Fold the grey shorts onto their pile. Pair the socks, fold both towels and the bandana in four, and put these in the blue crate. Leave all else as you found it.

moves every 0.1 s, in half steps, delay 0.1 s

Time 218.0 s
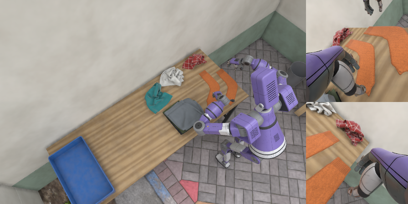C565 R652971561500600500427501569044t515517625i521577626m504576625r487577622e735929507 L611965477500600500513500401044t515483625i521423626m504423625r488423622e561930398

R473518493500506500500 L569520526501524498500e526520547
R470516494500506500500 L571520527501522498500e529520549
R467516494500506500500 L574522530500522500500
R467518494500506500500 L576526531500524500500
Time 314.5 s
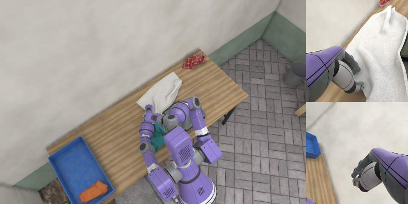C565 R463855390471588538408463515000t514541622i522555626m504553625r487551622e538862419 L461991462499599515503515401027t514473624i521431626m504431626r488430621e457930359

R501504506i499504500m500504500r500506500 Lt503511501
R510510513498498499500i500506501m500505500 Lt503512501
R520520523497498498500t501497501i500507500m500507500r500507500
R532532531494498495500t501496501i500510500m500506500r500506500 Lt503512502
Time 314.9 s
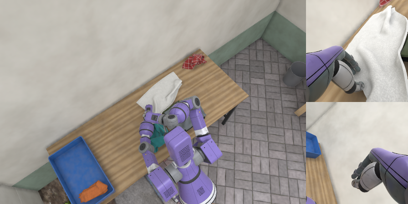C565 R464856391471588538408463515001t514537623i521553626m504554625r487555622e539863420 L461991462499599515503515401028t515474624i521431626m504431626r488430621e457930359

R538540536495498494500t501498501i500506499m500503500r500503500 Lt503513502
R543548540493496492500t500495500i500506499m500506500r500506500 L498526496
R543552540493496492500t500497500i500501499m500503500r500503500 Lt503513502
R540556537493496492500t500493500i500505499m500507500r500507500 Lt503513502
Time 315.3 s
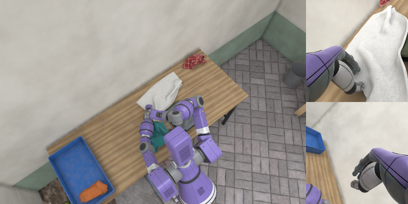C565 R473864397474590534407468514012t515534624i521562626m504560625r487560622e548871426 L461991462499599515503515401029t515474623i521431626m504431626r488430621e457930359

R538558536493496492500t500497500i500502500m500502500r500502500 L498528493t503513503
R536562535493496492500t500493500i500507500m500507500r500507500 Lt503514503
R534562531493496492500t500497500i500503500m500503500r500503500 Lt503514502
R532564531492498491500t500492500i500508500m500508500r500508500
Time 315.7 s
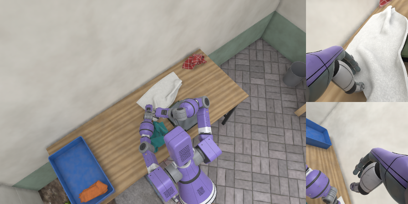C565 R482877404477593529405473513022t515528624i521566625m504565625r487566622e560883429 L461991462499599515503515401029t515475624i521431626m504431626r488430621e457930359

R528564529492498491500t500497500i500502500m500502500r500502500e560542500
R525568524493496492500t500493500i500507500m500507500r500507500 Lt504515502
R526570519493496492500t500497500i500502500m500502500r500502500 Lt504515502
R528574516492496491500t500492500i500508500m500508500r500507500
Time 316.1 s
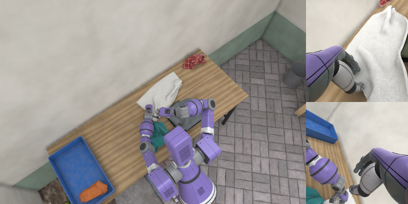C565 R489891409482596523403479512034t515522624i521571625m504572625r487572622e573893429 L461991462499599515503515401029t514475624i521431626m504431626r488430621e458930359

R530576513490496493500t500497500i500502500m500502500r500502500
R531582508490494493500t500493500i500507500m500507500r500507500
R531584506493494492500t501498500i500502500m500502500r500502500 Lt504516502
R529586504493496492500t501493500i500507500m500507500r500507500 Lt504516501
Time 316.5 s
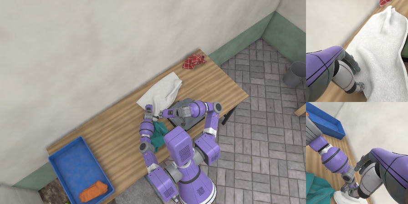C565 R496908411487598517402485509046t514516624i521577625m504578625r487578622e586902425 L461991462499599515503515401029t515475624i521431626m504431626r488430621e458930359

R526586502490496493500t500498500i500502500m500502500r500502499
R519586502490496493500t500493500i500507500m500507500r500507499
R513586502493496492500t500498500i500502500m500502500r500502500
R506586502493494492500t500493500i500507500m500507500r500507500 Lt505516502
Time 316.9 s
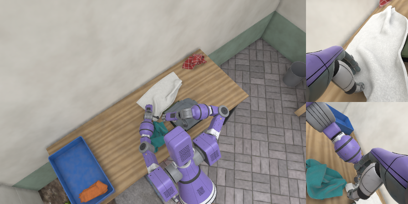C565 R501926411491599510401491507057t515511624i521583625m504583625r487583621e598907419 L461991462499599515503515401029t515475624i521431626m504431626r488430621e458930359

R500584503492492494500t500498500i499502500m500502500r500502500 Lt505517502
R496588502492492494500t500493500i499507500m500507500r500507500
R493584500492492494500t500494500i500506500m500506500r500506500e496524495
R491572498494494495500t500494500
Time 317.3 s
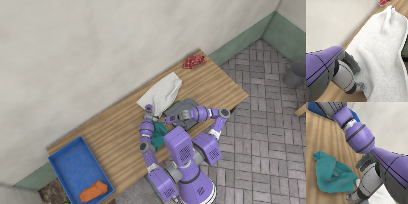C565 R502945411496600505400496502068t515506624i521589626m504589625r487589622e601912416 L461991462499599515503515401030t515476624i521431626m504431626r488430621e458930359

R491562496495494496500t500497500i500502500m500502500
R492546497495496496500t500496500i500504500m500504500r500504500
R494530501497498498500i500503500
R497516500
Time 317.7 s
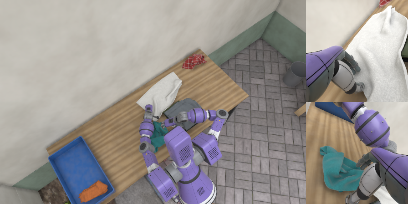C565 R501958410499600500400499498080t515499624i521594626m504594625r487595622e599917416 L461991462499599515503515401030t515476624i521431626m504431626r488430621e458930359

hold
hold
Lt505516502
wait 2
R499500502
Lt505516501
hold
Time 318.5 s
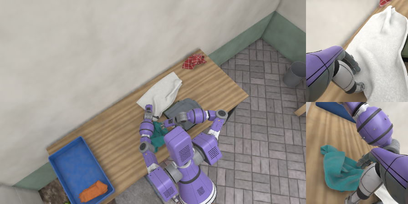C565 R501960409499600500400499497085t515497624i521597626m504597625r487597622e599918416 L461991462499599515503515401030t515475624i521431626m504431626r488430621e458930359

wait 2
E500504
E500523
E500551
E500573
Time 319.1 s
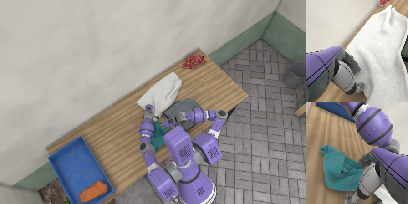C565 R500960409499600500400499497085t515497624i521597626m504597625r487597622e599918416 L461991462499599515503515401030t515475624i521431626m504431626r488430621e458930359

E500573
E500552
hold
hold
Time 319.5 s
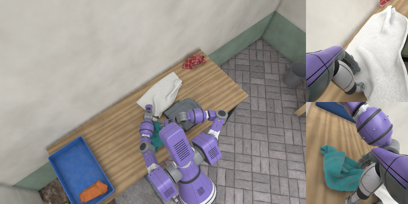C565 R500960409499600500400499497085t515497624i521597626m504597625r487597622e599918416 L461991462499599515503515401030t515476624i521431626m504431626r488430621e458930359

hold
Lt505515502
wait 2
R490508503500494500500
R479518504500488500500t500497500i500503500m500502500r501502500 Lt504515503
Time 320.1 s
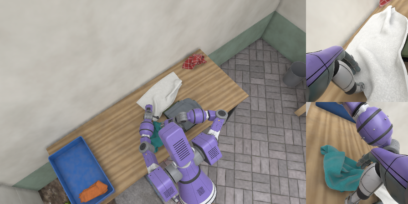C565 R500960409499600500400499497085t515497624i521597626m504597625r487597622e599918416 L461991462499599515503515401030t515475624i521431626m504431626r488430621e458930359

R468526506500484500500
R462534507501478498500i500502500r500502500 Lt504515502
R462542504501474498500
R465546504500476500500t500498500i500502500m500503500r500503500
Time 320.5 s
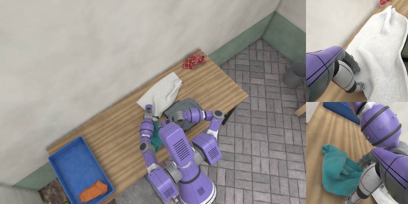C565 R495965410500600500401500485090t515494624i521600626m504599625r488599622e592923417 L461991462499599515503515401029t515475625i521431626m504431626r488430621e458930359

R472552501500482500500
R479554502500490500500 Lt503515502
R484550501500496500500
R490544500
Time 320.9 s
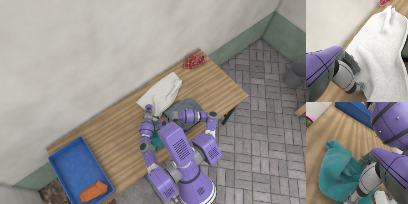C565 R488976410500600500404500471094t515492624i521602625m504601625r488602622e584929417 L461991462499599515503515401029t515475624i521431626m504431626r488430621e458930359

R493534500 Lt503516501
R496526499
R497514500
hold
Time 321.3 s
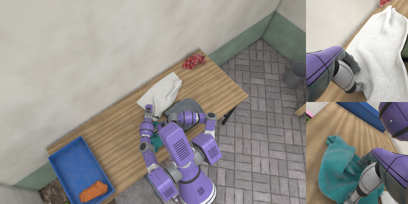C565 R487983410500600500404500471094t515492624i521602625m504602625r488602622e583933416 L461991462499599515503515401030t515475624i521431626m504431626r488430621e458930359

hold
hold
R500504503 Lt502516502
R499508502
R499510502
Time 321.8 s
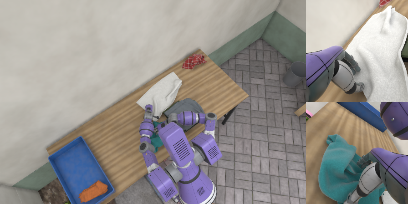C565 R487984410500600500404500471094t515492624i521602625m504602625r488602622e583933416 L461991462499599515503515401030t515475624i521431626m504431626r488430621e458930359

R499508502 Lt502515501
hold
R499504502 L496528492
R499506502
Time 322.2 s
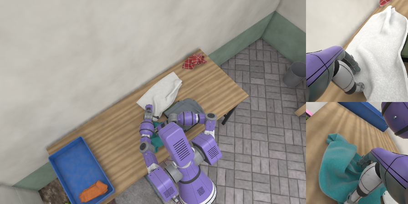C565 R487985410500600500404500471094t515492624i521602625m504602625r488602622e583933416 L461991462499599515503515401030t514475624i521431626m504431626r488430621e458930359

R499506502 L496528492
R500506503
R500506503
R499508502
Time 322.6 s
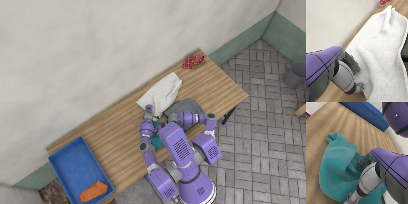C565 R487986410500600500404500471094t515492624i521602625m504602625r488602622e582934415 L461991462499599515503515401029t514475623i521431626m504431626r488430621e458930359

R499508502
Lt502515502
R499504502
R499506502
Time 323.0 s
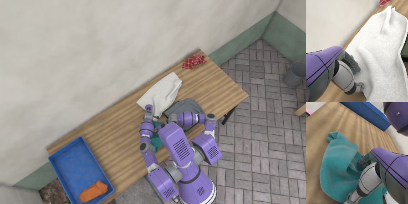C565 R487987410500600500404500471094t515492624i521602625m504602625r488602622e582934415 L461991462499599515503515401029t514475624i521431626m504431626r488430621e458930359

R499506502
R499506502
hold
R499506502
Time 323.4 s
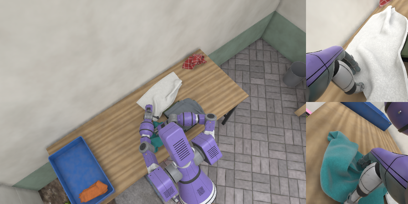C565 R487988410500600500404500471094t515492624i521602625m504602625r488602622e582935415 L461991462499599515503515401029t514475624i521431626m504431626r488430621e458930359

hold
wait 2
R500504503m501500500
R500506503
R499506502 Lt502515503
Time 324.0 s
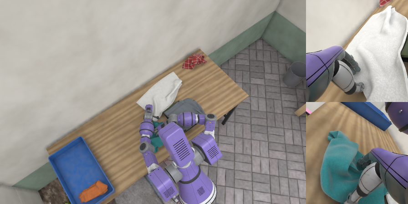C565 R487989410500600500404500471095t515492624i521602625m504602625r488602622e582935415 L461991462499599515503515401029t514475624i521431626m504431626r488430621e458930359

R499506502
R499506502t500504501i500498501m500499500r500495500
R499506502t500514503i499492502m500496500
R499506502t501524503i499486502m500493500r500495500
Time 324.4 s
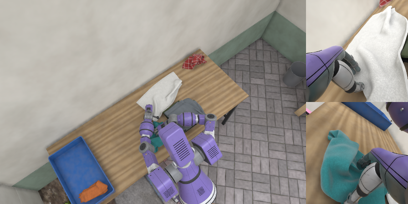C565 R487989410500600500404500471094t515492624i521602625m504602625r488601622e582935415 L461991462499599516503516401029t514475625i521431626m504431626r488430621e458930359

Rt501528502i499485503m500492501
R500508503i500490501 Lt502516501
Rt500510499m500496500r500498500
Rt500498499i500498499m500499500
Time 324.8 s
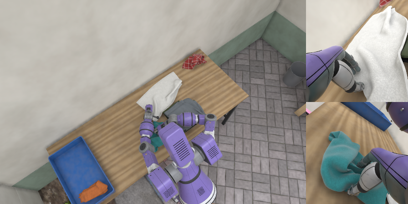C565 R486989410499600500404499471057t516519627i521589628m504594626r488596622e582935415 L461991462499599515503516401029t514475625i521431626m504431626r488430621e458930359

Rt500491499i500500499r500497500
Rt500509496i500481497m500481499r500494500 Lt502517501
Rt500509496i500483497m500482499r500489500
R502508501t501512496i500483497m500484499r500485500
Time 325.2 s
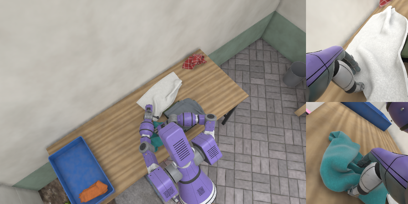C565 R486990410499600500404499471056t515518626i521587627m504590626r488593622e582935415 L461991462499599516503516401029t514475625i521431626m504431626r488430621e458930359

R502508501t500504499i500492499m500493500r500483500 Lt502517501
Rt500499500i500496500r500485500
R500508503t500497501i500498500
Ri500498500m500498500r500493500
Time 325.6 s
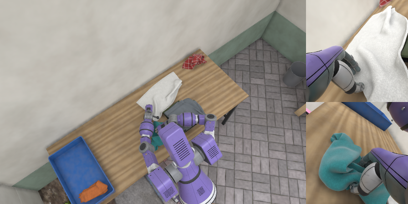C565 R487990410499600500404500471031t515527623i521573625m504573625r488574622e582935414 L461991462499599516503516401029t514475624i521431626m504431626r488430621e458930359

Rm500499500
Rt500497500i500501500m500501500r499500500
Rt499490501i500508501m500508501r499510501
Rt499482501i500516501m500516501r500514501
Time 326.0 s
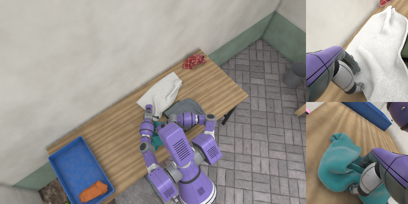C565 R486990410499600500404500471033t515524624i521572625m504573624r488569622e582935414 L461991462499599516503516401029t514475624i521431626m504431626r488430621e458930359

Rt500481500i500518500m500517501r500519500
Ri500517499m500516500r501517499
Ri500513499m500512500r500515498
Ri500509499m500509500r500506499
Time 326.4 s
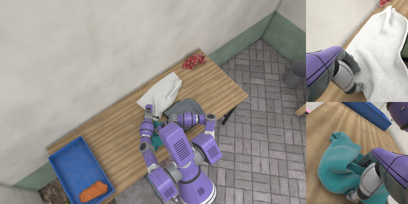C565 R487990410499600500404500471068t515505624i521588626m504588625r488588622e582935414 L461991462499599516503516401029t514475624i521431626m504431626r488430621e458930359

Ri500506499r500500499
Rt500504500i500499500m500500501r500493500
Rt500511501i500493501m500496501r500493500
Rt500502501i500494501m500495501r500497501
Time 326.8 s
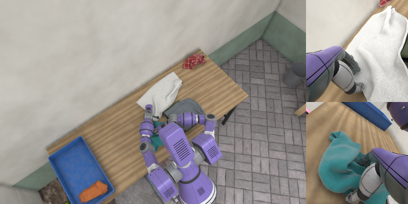C565 R487990410499600500404499471077t515503624i521595625m504595625r488593621e582935414 L461991462499599516503516401029t514475624i521431626m504431626r488430621e458930359

R500508500t500501500i500498500m500499500r500499500
Rt500509499i500493500m500497500r500498500
Rt501525497i500486500m500493500
Rt503538491i500477499m500488499r500497500
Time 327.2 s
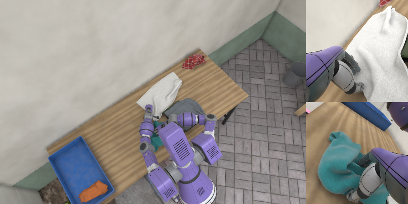C565 R486990410499600500404499471068t515509625i521591625m504593625r488589621e582935414 L461991462499599516503516401029t514475624i521431626m504431626r488430621e458930359

Rt500491500i500498500m500496500r500499500
R503510502t500499501i500496500m500497501r500496500
Rt500504500i500491499m500495500r500491500
R500508503t500514498i500491499m500494500
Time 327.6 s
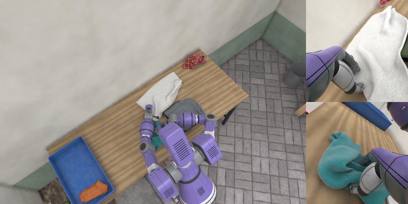C565 R487990410499600500404499471045t516522624i521580625m504584624r488586621e582935414 L461991462499599516503516401029t514475624i521431626m504431626r488430621e458930359

Rt499500500i500497500m500497500r500497500
Rt499482502i500506500m500503501r500503500
Rt499477502i500508501m500504501r500505500 Lt503516502
Rt500482501i500508500m500504501 L496530492
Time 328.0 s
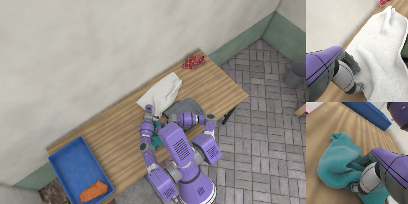C565 R486990410499600500404499471036t515527623i521576625m504580624r488580621e582935414 L461991462499599516503516401029t514475624i521431626m504431626r488430621e458930359

Rt500491500i501508500m500504501
Rt500497500i501507500
Ri501506500m500503501 Lt503517501
Rt500504500i500499501m500500501r500495500
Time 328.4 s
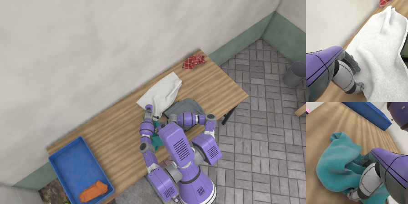C565 R487990410499600500404499471058t515510624i521583625m504583625r488583621e582935414 L461991462499599516503516401029t514475624i521431626m504431626r488430621e458930359

Rt501511499i500495500m500498500r500494500
Rt501517498i500491500m500496500
Rt501519497i500489499m500494499r500496500
R502508501t501519496i500486498m500493499r500496500
Rt501510499i500490499m500494500r500495500
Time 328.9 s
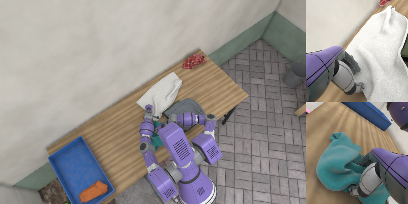C565 R486990410499600500404499471038t516525623i521577625m504580624r488578621e582935414 L461991462499599516503516401029t515475623i521431626m504431626r488430621e458930359

Rt500504500i500493499m500495500r500494500
Rt500498501i500496500m500497501r500494500
R502508501t499497501r500494500 Lt503516503
Rt499496501i500498500
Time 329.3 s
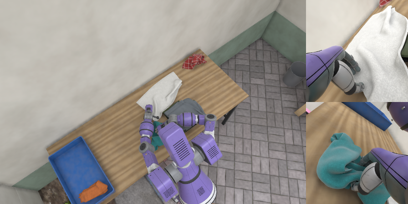C565 R486990410499600500404499471024t516533622i521571624m504573624r488572622e582936414 L461991462499599516503516401029t515475623i521431626m504431626r488430621e458930359

Rt500503500i500495500m500497501
R503510502t501509498i500492499m500496500r500498500
Rt502519494i499487497m500493499r500498500
Rt502523492i499484496m500491498r500497500
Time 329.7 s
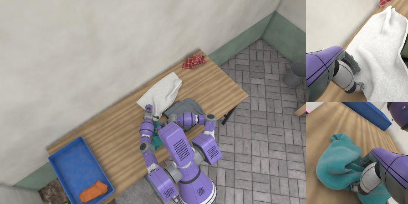C565 R486990410499600500404499471023t516532623i521568625m504571625r488568622e582936414 L461991462499599516503516401029t514475624i521431626m504431626r488430621e458930359

Rt503526488i499481494m500490497r500497500 Lt503517501
R500508503t503523489r500497500
Rt503526487i500480494m500491498r500496500
Rt504527487i500480493m500491498
